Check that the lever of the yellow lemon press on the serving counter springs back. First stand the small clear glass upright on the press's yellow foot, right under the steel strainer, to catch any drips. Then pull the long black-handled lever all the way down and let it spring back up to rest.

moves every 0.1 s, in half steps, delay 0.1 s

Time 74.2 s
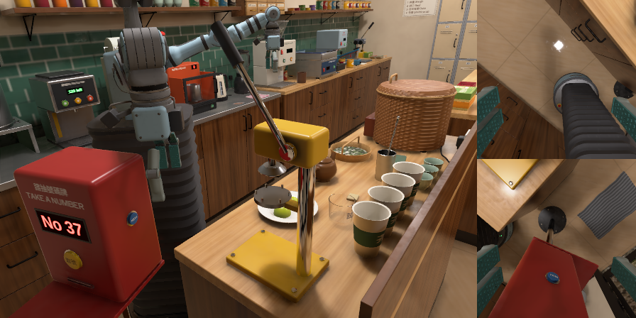C523 R463564378500600500507500400120e442519433 L536549614500600500506500400120e478509611

hold
R512506503e508514502
R529520508498502501500e518532503
R546536514497504503500e524552504
R558550522497504503495e523564506
R561560528498504501500e514572504
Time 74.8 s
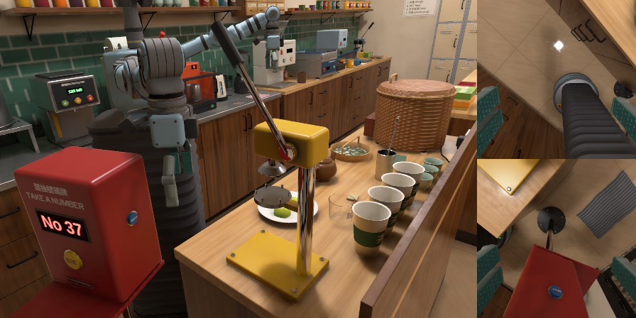C523 R470569381498600498505498400118e445525434 L535549614500600500506500400120e478509610

R555566533499504498496e499572502
R542568538501504496500
R526564542503504497495
R516562550503504497500
R508558556503504497496 L498498501
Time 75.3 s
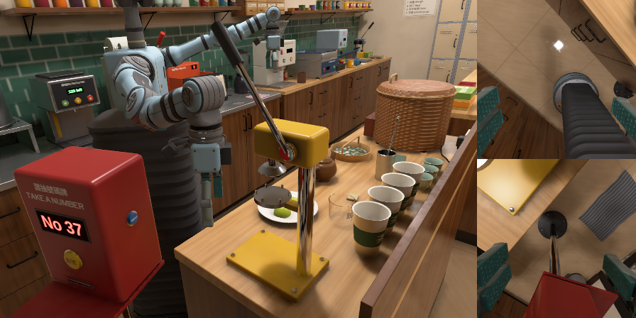C523 R482588391497600495500495400106e441545433 L536549614500600500506500400120e478509610

R501554566504506499500
R497550576506506500496
R502546585506506500500
R508542595505506497497
R520536598502506492500
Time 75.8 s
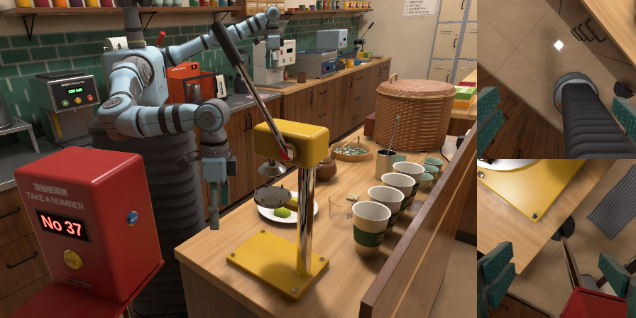C523 R483600409497600495495494400096e428546430 L535549614500600500506500400120e478509611

R529530601504506486500
R542522598503506480500
R554516593503504474500
R565512590502504468500
R573508583503504466500
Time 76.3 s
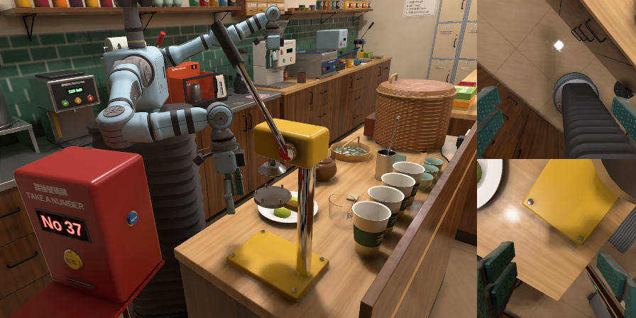C523 R494607436515599492489494401095e426555432 L536549614500600500506500400120e478509610

R581504577502504461500
R587498569502504459500
R592492557500502461500
R596488550498502460500
R603486548497504458500
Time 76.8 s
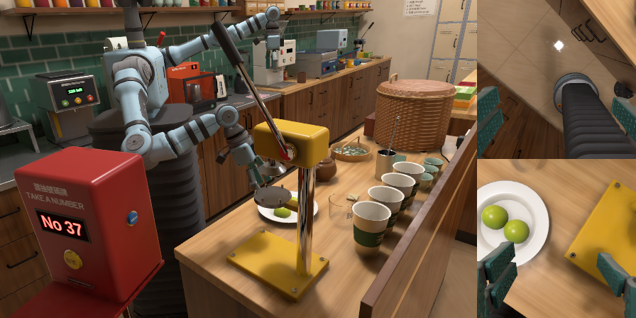C523 R517607453545589492484499401095e435576446 L536549614500600500506500400120e478509610

R604482546495504457500
R599480541494504461500
R594480537493504463500
R582482534494504467500
R567482528493504473500
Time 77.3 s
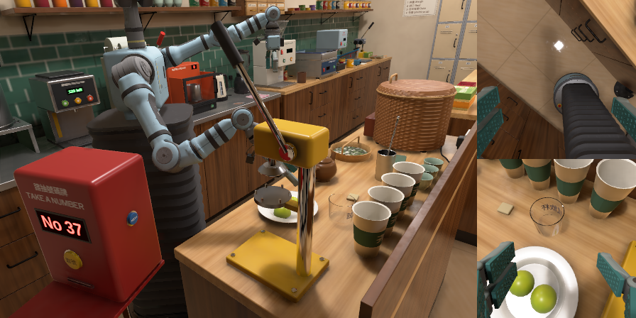C523 R540603462568572487481500402095e445586463 L536549614500600500506500400120e478509610

R542486519494502482500
R518492509
R504496501
hold
R501498498501500498500
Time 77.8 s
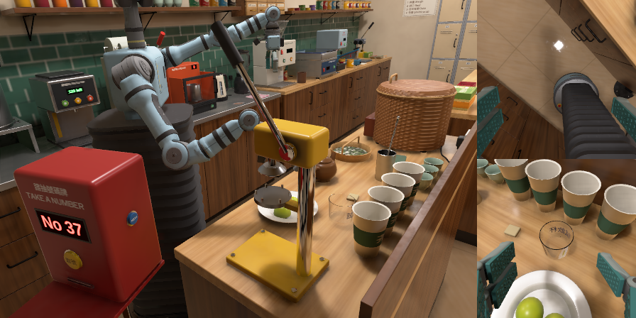C523 R547601466575565485480500402095e449588471 L536549614500600500506500400120e478509610

hold
R500502500 L500502500
R499510502e499512502 L500512500e500512500
R499526502e499528502 L500526500e500528500
R500544500e499542502 L498542499e500544500
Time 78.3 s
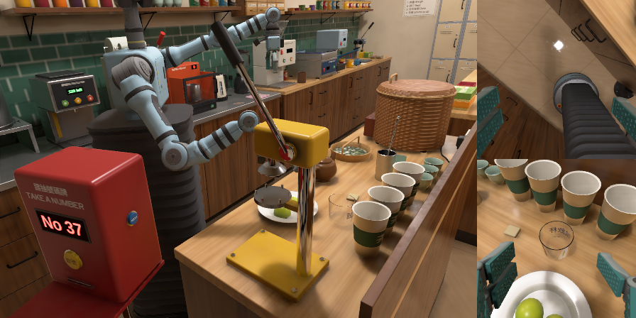C523 R547603466575564485480500402095e449589471 L536551614500600500506500400120e478510610

R501552498e498550501 L498552499e502550501
R500552500e498550501 L498554499e502552501
R500548500e498548501 L499550502e500550500
R500540500e500546500 L498542501e500544500
R498528499e504538499 L498528501e498534499
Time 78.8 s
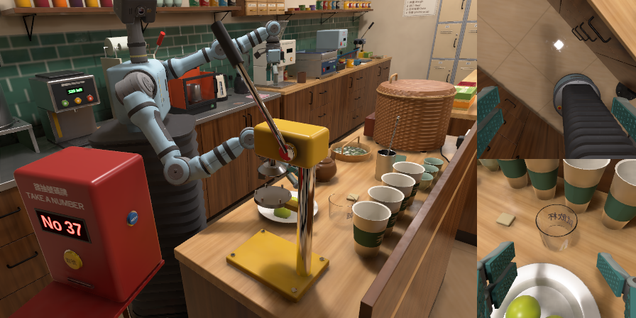C523 R548618465575564485480500402095e449604471 L536565614499600500506500400120e478525611

L498510499
hold
hold
hold
hold
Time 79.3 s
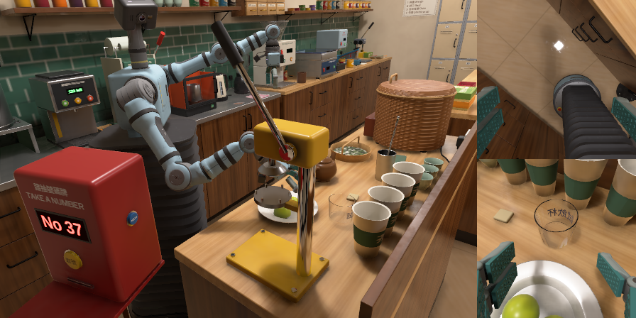C523 R547619465575564485480500402095e449606471 L536566614500600500506500400120e478527610

R519518497
R539536494
R556548490
R566550486
R568540485
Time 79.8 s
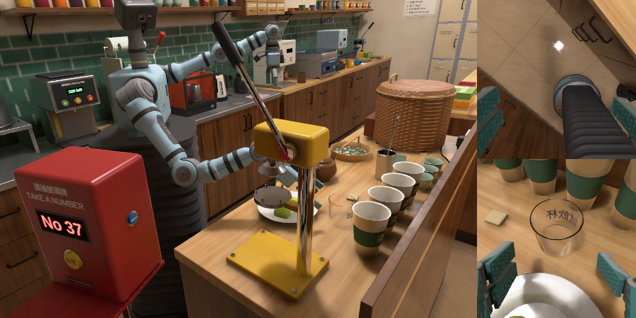C523 R557627464575565485480500402095e454605475 L536566614500600500506500400120e478527610

R566528486
R554518490
R539512492
R526508495
R518504496
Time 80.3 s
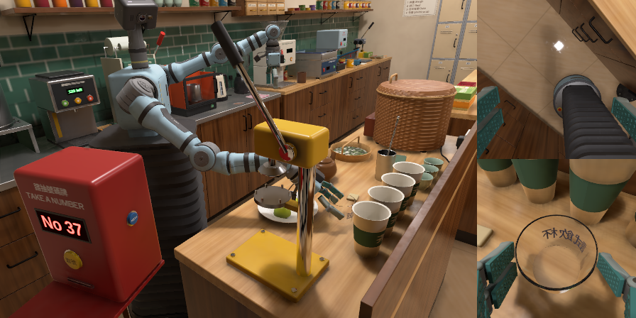C523 R572634461575565485480500402095e468594480 L536566614500600500506500400120e478527610

R509500498
hold
R500500500
R500500500500500500477
R500500500
hold
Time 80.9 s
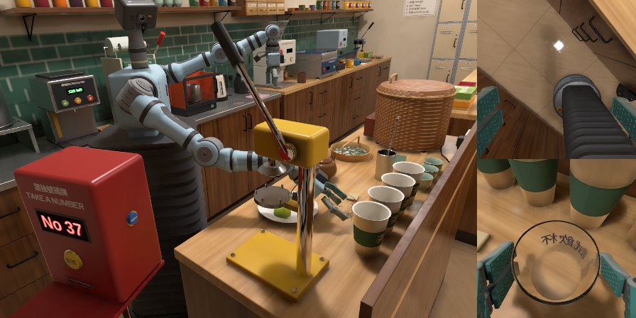C523 R573634460575564485480500402093e471590481 L536566614500600500506500400120e478527611

hold
hold
hold
R494484498500502500493
R485468494500502500504
R467458477500508500500
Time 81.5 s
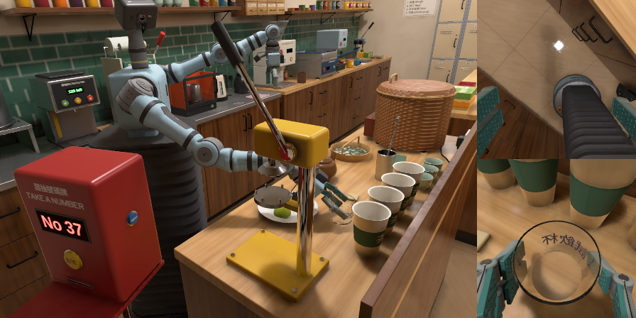C523 R573632460575565484479500402077e470592480 L536566614500600500506500400120e478527611

R449456458501512498500
R436462446499516498500
R428472444498518499500
R422480444500520500500
R419486448500520500500
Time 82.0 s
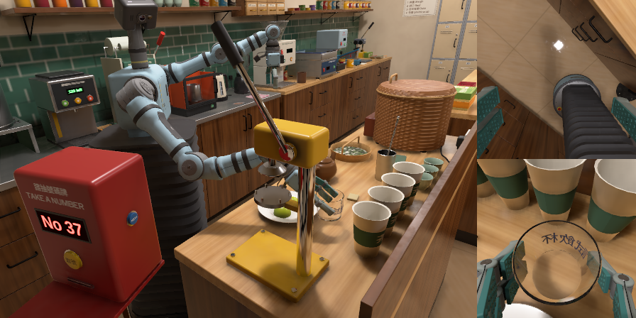C523 R559623450573564476469500405077e459599471 L536566614500600500506500400120e478527611

R416492449500520500500
R415494453499520502500
R413496452499522502500
R412498450499522502500
R415500446499522502500
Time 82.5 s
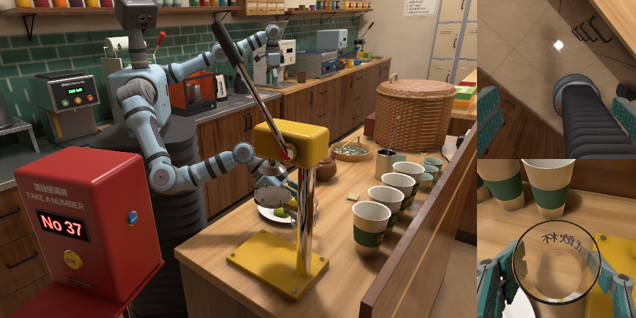C523 R537621437568564463452500412077e440601455 L536566614500600500506500400120e478527611

R418504443499522502500
R429510438499522502500
R443516435499520502500
R460522440499516502500
R478526449500510500500
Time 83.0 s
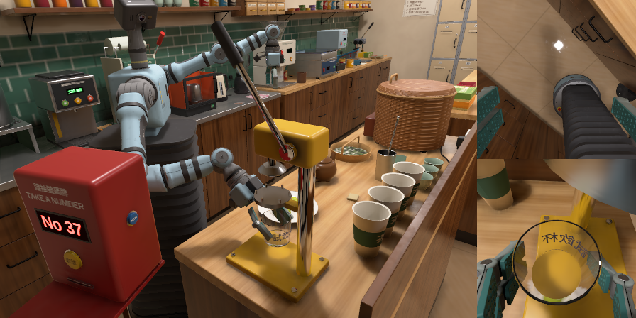C523 R516624420559564451436500423077e423587439 L536566614500600500506500400120e478527611

R492524469
R500520485
R502512499
hold
hold
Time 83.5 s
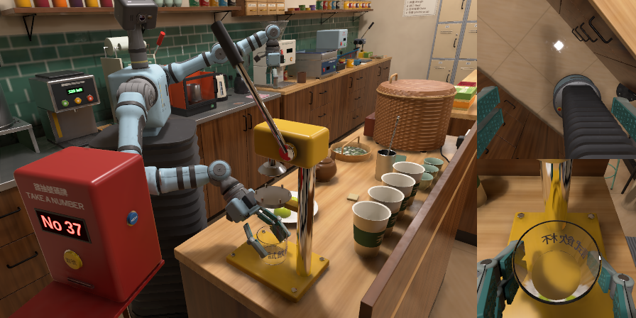C523 R515629414557564449434500425077e422589439 L536566614500600500506500400120e478527611

hold
R500500500500500500500 Le502508501
hold
hold
hold
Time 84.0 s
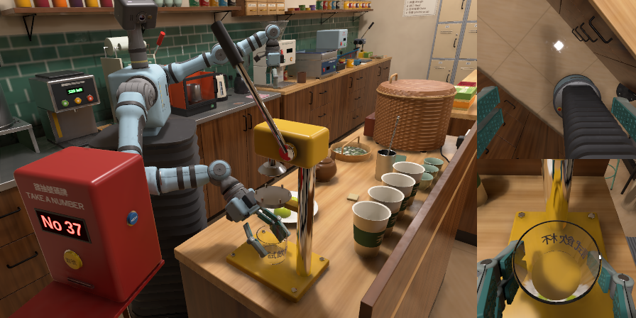C523 R515629415557564449434500425077e422589440 L536566614500600500506500400120e479528611

hold
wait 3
R500498500500500500518
R500500500
hold
hold
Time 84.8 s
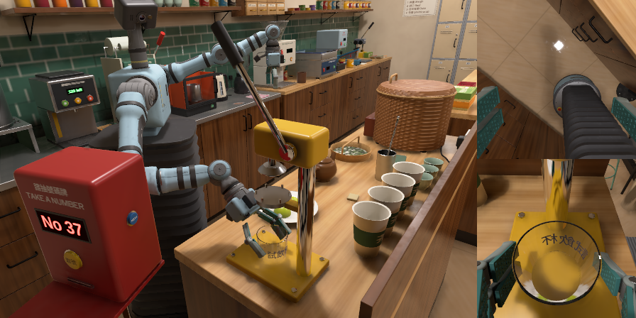C523 R515629415557564449434500425095e422589440 L536566614500600500506500400120e479527611

hold
R489494510
R471488523
R459478539499502498500
R452466547497506497500
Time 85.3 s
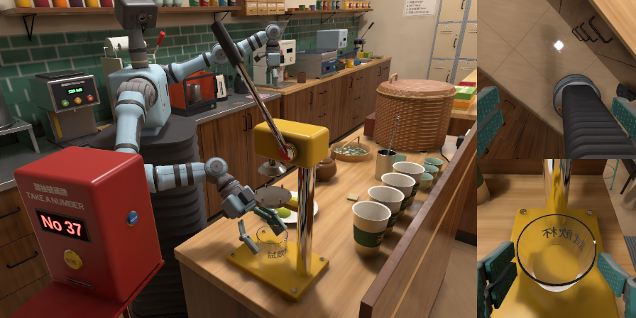C523 R510626419558563448433500425095e418584436 L536566614500600500506500400120e479527611

R459448547494512492500
R471430540488520484500
R485420527485526479500
R493418519483528477496
R496418514483528477500
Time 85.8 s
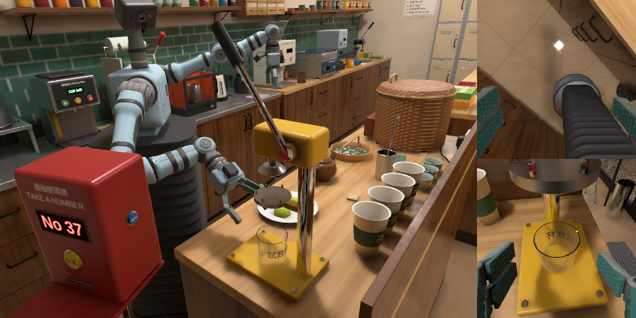C523 R503611428556551435423503436095e417584436 L535566614500600500506500400120e478527610

R497416512484528475491
R496412509484530473500
R496408509484530473493
R496406509486530476500
R496406507486532476493
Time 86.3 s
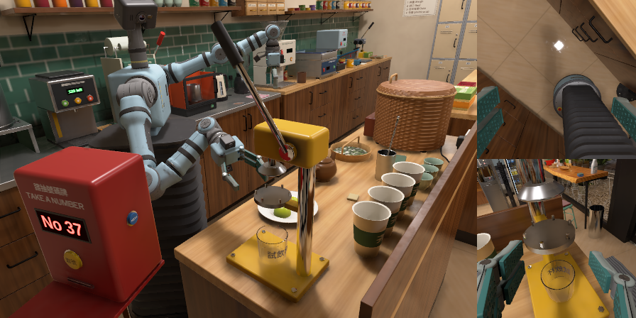C523 R502586431545530416411516457078e433603456 L536566614500600500506500400120e478527610

R496402507486532476500
R494402507488532476493
R494400507487534478500
R497396505487534478500
R497392505489534480500
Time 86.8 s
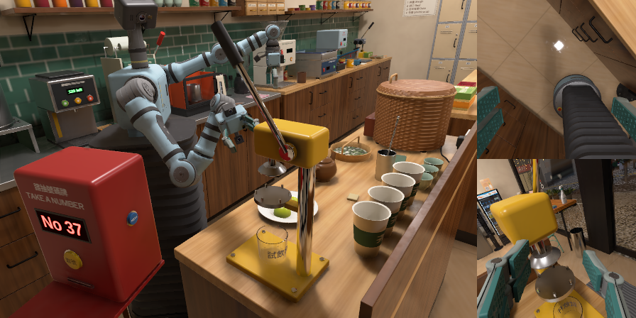C523 R501563433526516405407530480064e453604472 L536566614500600500506500400120e478527610

R497388505491534481500
R497390503490534483500
R498390501488534482500
R496388499488532482500
R495384495490532485500
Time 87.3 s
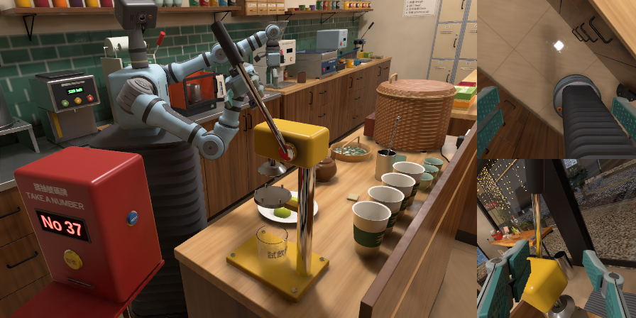C523 R501531433493507400411546509064e479581487 L536566614500600500506500400120e478527610

R490392485489530487500
R485394471489528487500
R479418453490522489500
R477454438495510495486
R478480434496502499500
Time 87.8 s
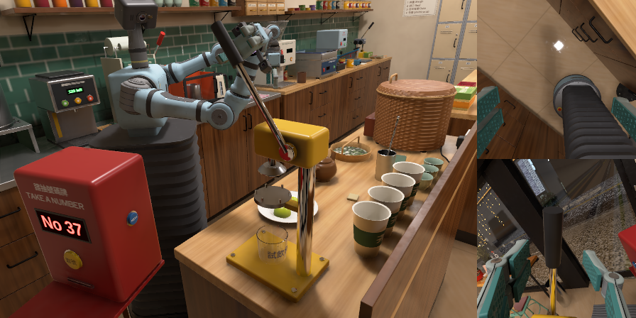C523 R497509426471503404420555525064e485561484 L536566614500600500506500400120e478527610

R482494443
R489498464
R495498486
R500498500
R501498504500500500470
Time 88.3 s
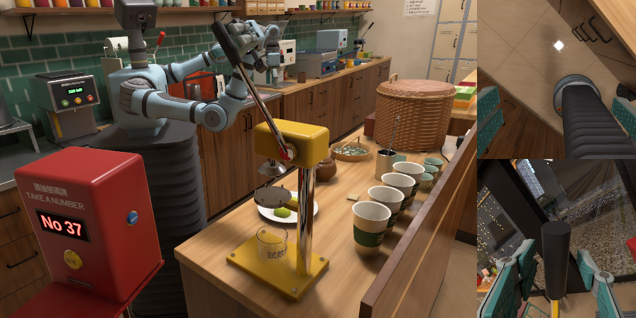C523 R494508415471502404420555525050e482560475 L536566614500600500506500400120e478527611

Le502508501
hold
hold
hold
R499500498500500500494
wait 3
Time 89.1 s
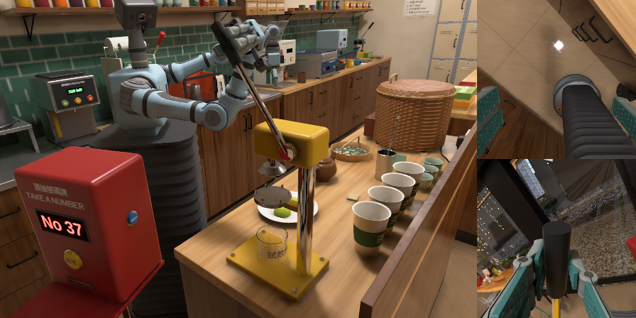C523 R494508416471501404420555525025e482560475 L536566614500600500506500400120e479528611

R498502499500500500500
R488512507495500495500
R476526519489500487500
R466540528482500481500
R460552533478502475500
R458562534477504471500
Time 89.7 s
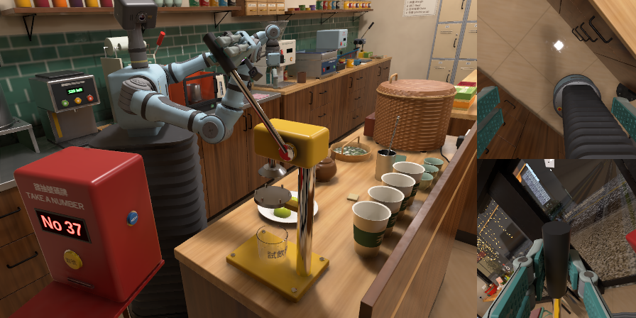C523 R489514421473494404427566516025e480569474 L536566614500600500506500400120e479528610

R461566531479504472500
R464570528479504470500
R469576525477504469500
R472576520479504470500
R477580517479502470500
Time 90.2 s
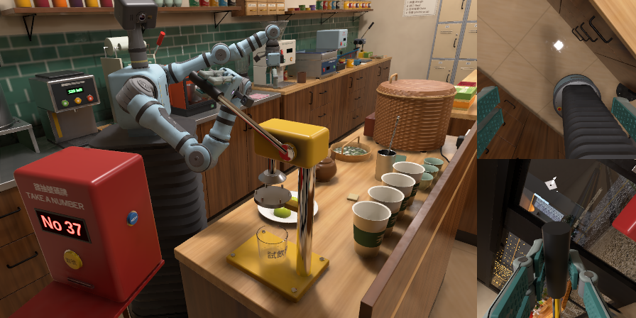C523 R479532429469479407448585498025e467592473 L535566614500600500506500400120e479528611

R482580514479502470500
R485580509480502472500
R490572506482500475500
R493566502485500477500
R496552499488500482500
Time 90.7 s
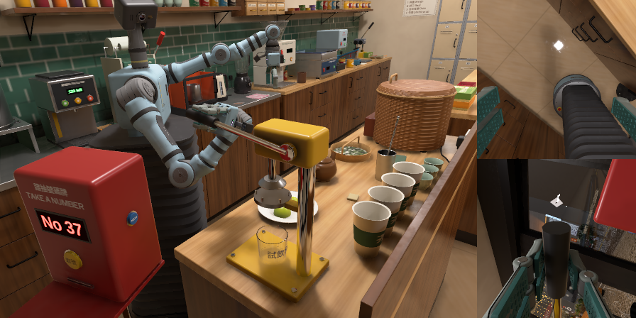C523 R475551433462468413470593479025e452605474 L536566614500600500506500400120e479528611

R499540498491500485500
R499530498496500491500
R499524496498498493500
hold
hold
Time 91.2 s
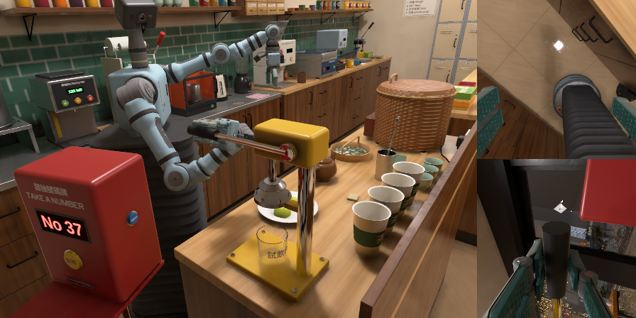C523 R475558433459465416479593471025e447608474 L536566615500600500506500400120e479528611

hold
hold
R501508498501500498521
R501506498
R502504501
R505498505
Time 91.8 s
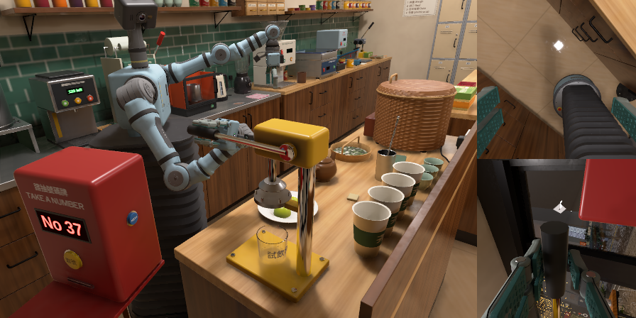C523 R475559433458465416479594472035e447608474 L536566614500600500506500400120e479528611

R510502517502500501500
R519508532503500503500
R527514546
R534516559500500500540
R539518564499500498540
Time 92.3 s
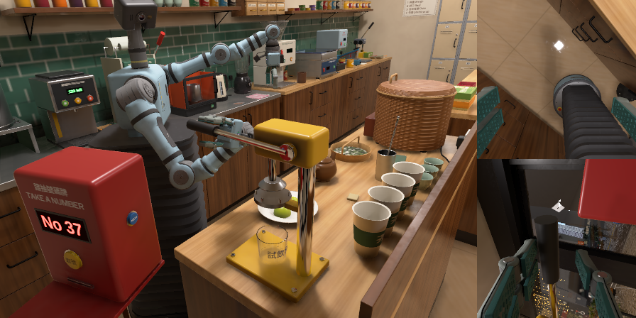C523 R479560438459467415478594474047e451609482 L535566614500600500506500400120e479528611

R538516562497500497540
R530514551496500499540
R518508534498500499528
R510504517
hold
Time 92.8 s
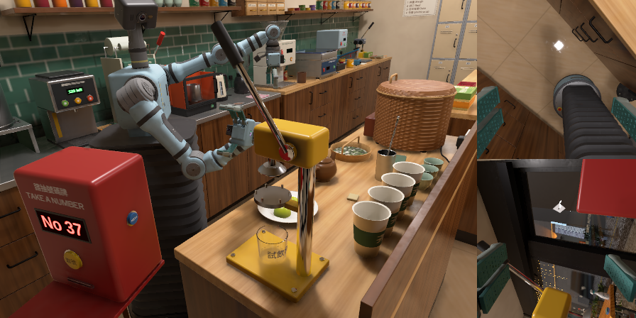C523 R487564453458466416480594472111e456608498 L536566614500600500506500400120e479528610

hold
hold
hold
hold
hold
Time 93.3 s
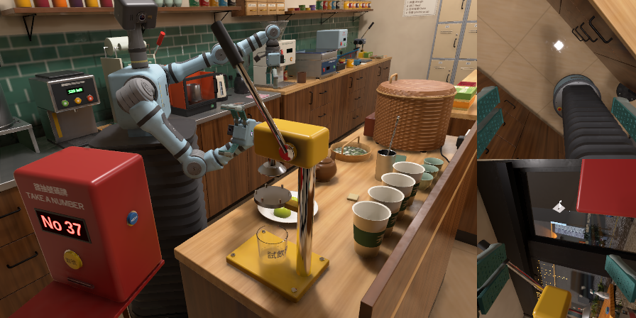C523 R488564453458466416480594472110e457608499 L536566614500600500506500400120e479528611

hold
hold
hold
hold
hold
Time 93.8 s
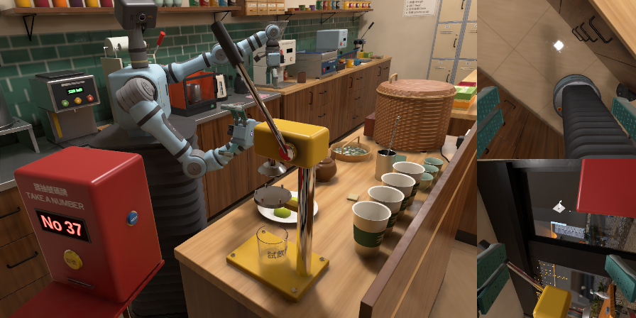C523 R488564453458466416480594472110e457608499 L536566614500600500506500400120e479528611

done
